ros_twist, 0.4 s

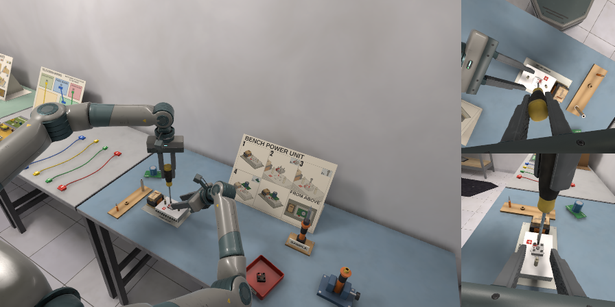R 695 -2 80, 7 79 -61, 100 -9 0, 48. L 698 40 209, -1 0 -100, -51 86 0, 29. Base. Camera -15 -508 938, 76 31 -58, 41 -91 5

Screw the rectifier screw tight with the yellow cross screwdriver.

right_twist: {linear: {x: 0.000, y: 0.000, z: 0.000}, angular: {x: 0.00, y: 0.00, z: 0.00}}
right_gripper: {position: 0.048}
left_twist: {linear: {x: -0.003, y: -0.002, z: -0.001}, angular: {x: 0.00, y: -0.01, z: 2.16}}
left_gripper: {position: 0.019}
cmd_vel: {linear: {x: 0.000, y: 0.000}, angular: {z: 0.000}}
